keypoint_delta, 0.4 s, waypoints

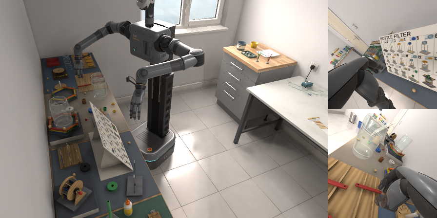R -667 1048 1805, 1 100 -7, 13 -7 -99, 18, tips 17 29 123, 25 64 125, 6 64 124, -13 40 67. L -121 871 1113, 1 100 0, 16 0 99, 96, tips 17 13 122, 29 -106 123, 6 -107 125, -18 -107 121. Base. Camera 1143, 3 61 80, 100 -6 0

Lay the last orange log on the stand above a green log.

R580515645500501487523495485t500500500i500500500m500500500r500500500 L500500500 B500500500
